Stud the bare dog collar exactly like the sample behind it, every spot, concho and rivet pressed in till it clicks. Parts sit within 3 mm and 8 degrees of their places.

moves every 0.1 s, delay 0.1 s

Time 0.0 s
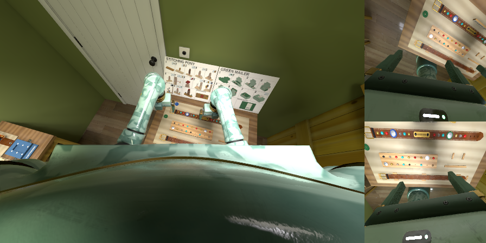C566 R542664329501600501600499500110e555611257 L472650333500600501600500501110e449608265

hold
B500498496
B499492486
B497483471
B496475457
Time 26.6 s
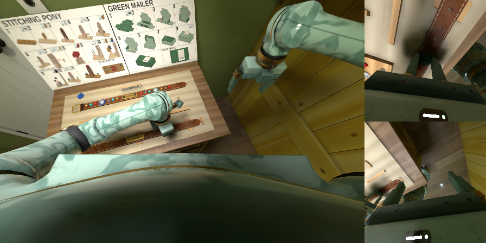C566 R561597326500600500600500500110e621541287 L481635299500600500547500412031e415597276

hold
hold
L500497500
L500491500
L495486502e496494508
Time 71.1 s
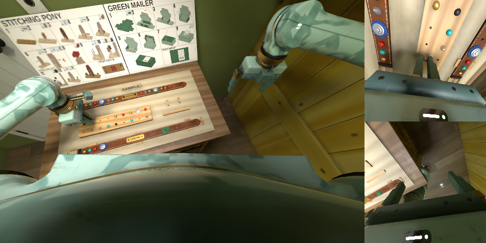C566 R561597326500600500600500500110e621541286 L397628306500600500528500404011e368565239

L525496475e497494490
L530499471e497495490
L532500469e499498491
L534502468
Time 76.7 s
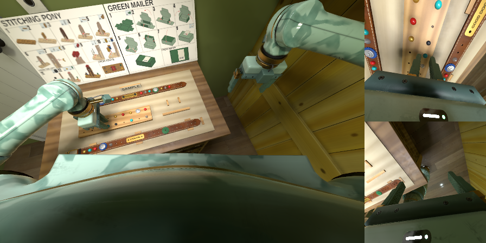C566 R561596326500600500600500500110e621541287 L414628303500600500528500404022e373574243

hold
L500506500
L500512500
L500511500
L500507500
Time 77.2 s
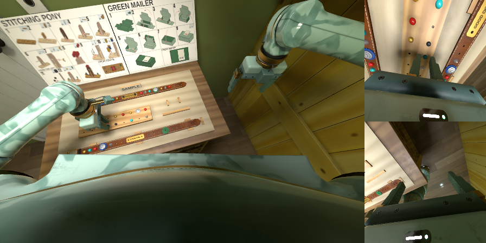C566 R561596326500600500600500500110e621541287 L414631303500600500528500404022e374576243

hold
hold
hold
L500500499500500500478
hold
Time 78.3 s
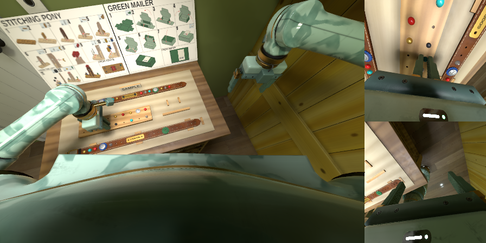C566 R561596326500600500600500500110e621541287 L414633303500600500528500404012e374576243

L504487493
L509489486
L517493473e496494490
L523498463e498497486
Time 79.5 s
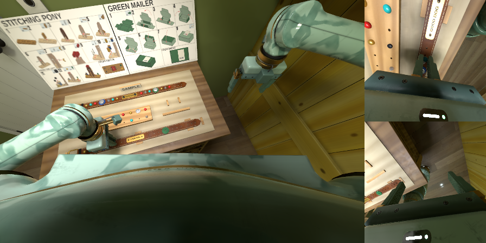C566 R561597326500600500600500500110e621541287 L427630283500600500528500404012e373574236

L500513499
L500510500
L500507500
L500507500
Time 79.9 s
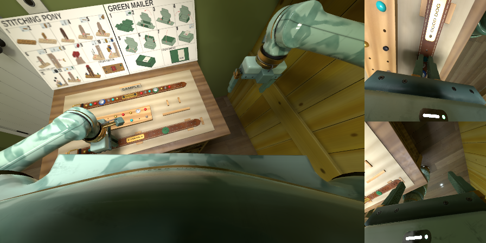C566 R561597326500600500600500500110e621541287 L427634283500600500528500404012e374576234

hold
hold
hold
L500501499
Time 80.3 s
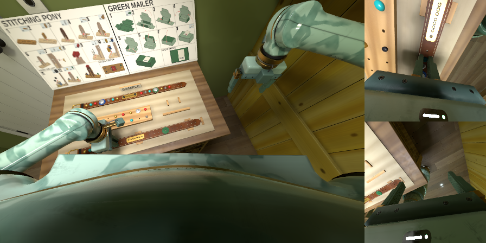C566 R561597326500600500600500500110e621541287 L427635283500600500528500404012e374577234

L500500499500500500510
hold
hold
hold
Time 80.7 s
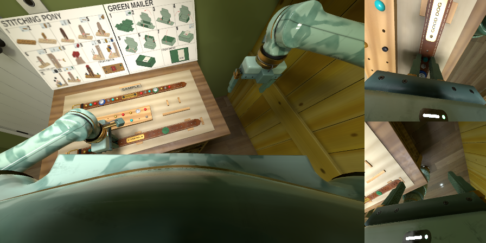C566 R561597326500600500600500500110e621541287 L427635283500600500528501404021e374577234

L500499499
L500494500
L500488502
L498485509
L496486518
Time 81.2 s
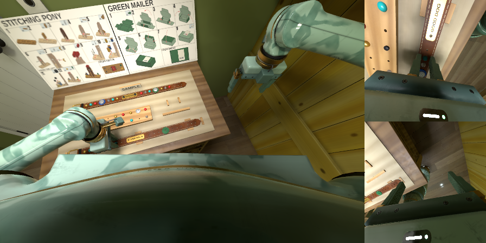C566 R561597326500600500600500500110e621541287 L427632284500600500528500404022e373575236

L494490530e504505519
L491494540e508511523
L490497547e512513527
L489499550e514513529
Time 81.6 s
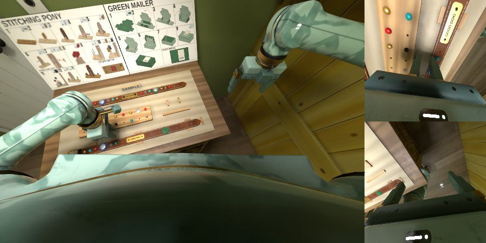C566 R561597326500600500600500500110e621541287 L425628295500600500528500404022e375577243

L490500545e514512527
L492502536e513510522
L496501520
hold
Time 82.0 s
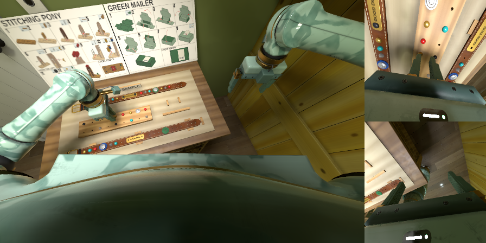C566 R561596326500600500600500500110e621541286 L420628315500600500528500404022e381582255

hold
hold
L500506500
L500512499
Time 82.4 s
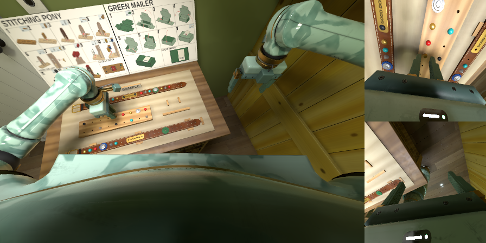C566 R561597326500600500600500500110e621541287 L420628315500600500528500404022e381582255

L500511499
L500507499
hold
hold
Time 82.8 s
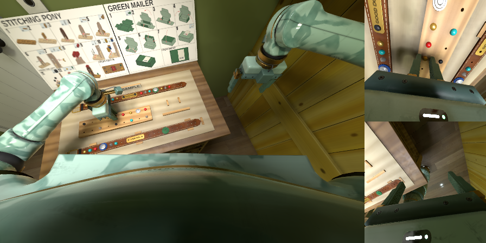C566 R561597326500600500600500500110e621541287 L420633315500600500528500404022e382584254

hold
L500499500500500500478
hold
hold
hold
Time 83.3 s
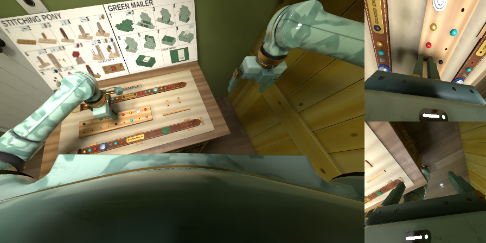C566 R561597326500600500600500500110e621541287 L420633315500600500528500404012e382584254

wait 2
L500495500
L500490498
L503488492
L506489484
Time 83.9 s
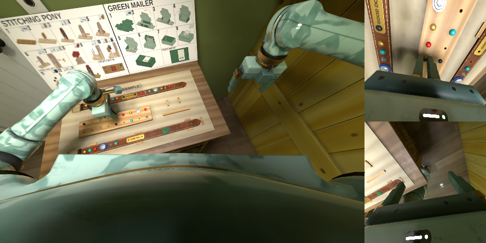C566 R561597326500600500600500500110e621541286 L420630315500600501528501404012e381582254

L511492472e492494487
L515496461e491495481
L518500454e492495478
L519503451e493495477
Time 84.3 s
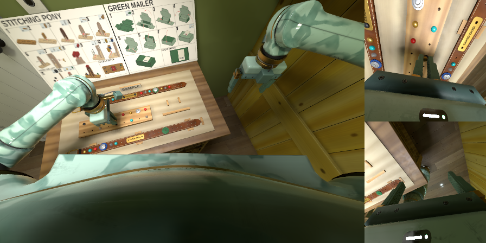C566 R561597326500600500600500500110e621541287 L426627302500600501528501404012e377579247

L517504456e496498479
L514505465
L508503479
L503501493
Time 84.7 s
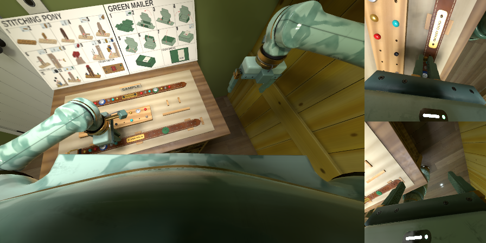C566 R561597326500600500600500500110e621541287 L432629286500600500528501404012e376579241

hold
hold
L500506500
L500511500
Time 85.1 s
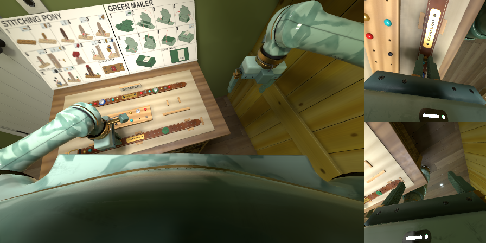C566 R561597326500600500600500500110e621541287 L433630284500600500528500404012e376580239

L500512500
L500510500
L500507500
L500506500
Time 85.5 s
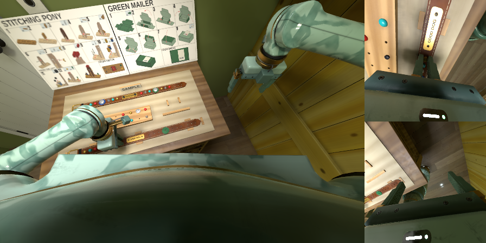C566 R561597326500600500600500500110e621541287 L433634285500600500528500404012e377581238

L500504500
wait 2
L500502500
L500500500500500500510
L500500500500500500506
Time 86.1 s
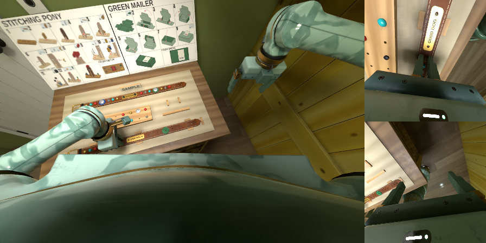C566 R561597326500600500600500500110e621541287 L433635285500600500528500404012e377581238

hold
hold
hold
hold
L499495500
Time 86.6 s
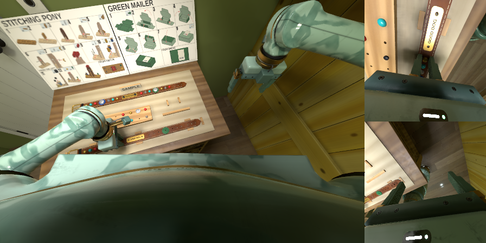C566 R561597326500600500600500500110e621541287 L433635285500600500528500404018e377581238

L499491499500500500482
L500493499
hold
hold
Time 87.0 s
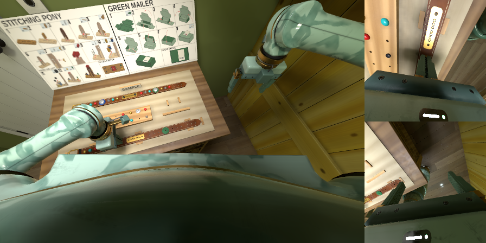C566 R561597326500600500600500500110e621541287 L432632284500600500528500404000e377580239

hold
L500504500
L500508500
L500509499
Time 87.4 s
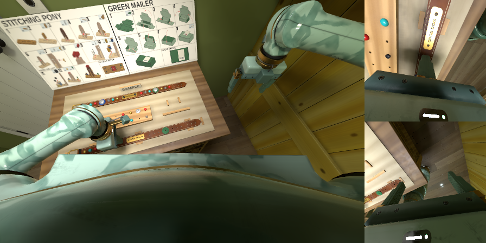C566 R561597326500600500600500500110e621541287 L433633285500600500528500404000e377580239

L500512499e505508493
L500512499
hold
L500512499
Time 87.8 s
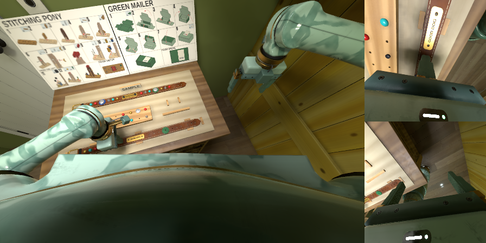C566 R561597326500600500600500500110e621542287 L432633285499600501528501404000e377581238

hold
L500511499
L500504499
L499497500
L492490503
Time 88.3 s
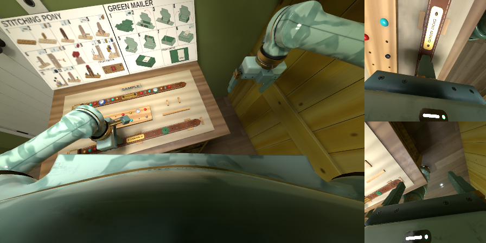C566 R561597326500600500600500500110e621541287 L432633284500600500528500404000e377581238

L484486507500500499522
L473489512
L465495515e486475494
L459497518e487475493
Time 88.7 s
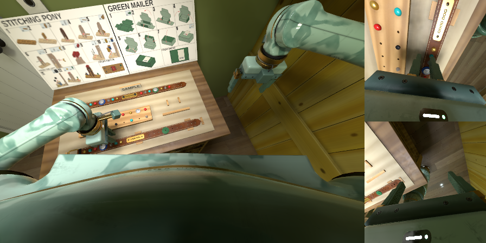C566 R561597326500600500600500500110e621541287 L424629288500600500528500404022e372573239

L457498519e489475495
L455498519e491477496
L455499519e493482496
L456500519e497491499
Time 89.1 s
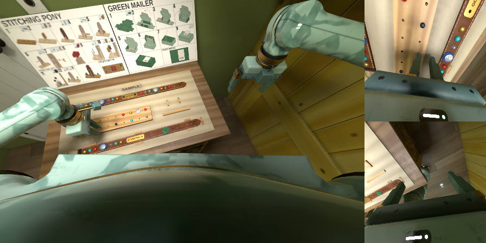C566 R561596326500600500600500500110e621541287 L406628296501600500528500404022e367563236

L457501519500500501500
L462502517
L470501514
L483501508
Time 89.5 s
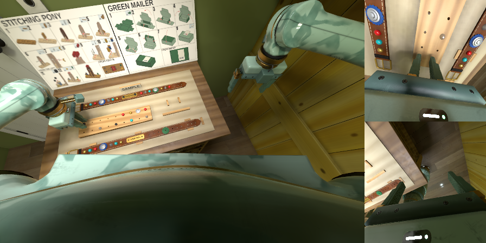C566 R561596326500600500600500500110e621541286 L387628305500600500528500404022e366560236

L494500502
hold
hold
L501506500
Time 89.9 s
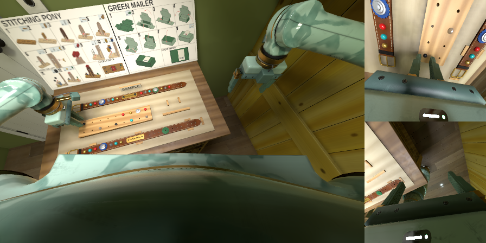C566 R561596326500600500600500500110e621541287 L385628306500600500528500404022e366560237

L500511500
L500511500
L500507500
hold
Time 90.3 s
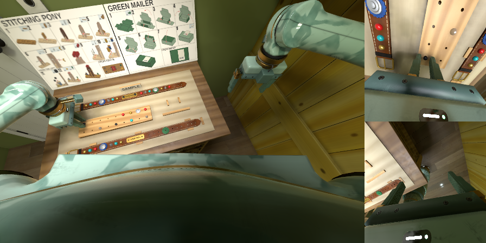C566 R561596326500600500600500500110e621541287 L386632306500600500528500404022e368564237

hold
L500500499500500500478
hold
hold
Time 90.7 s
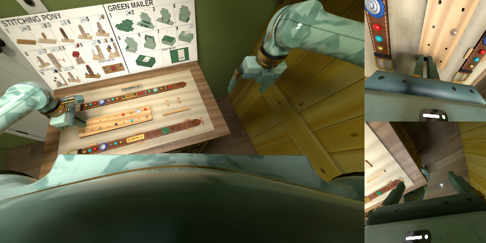C566 R561596326500600500600500500110e621541287 L386632305500600500528500404009e368564236

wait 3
L500494500
L501488500
L507486497
L516488494e498494499
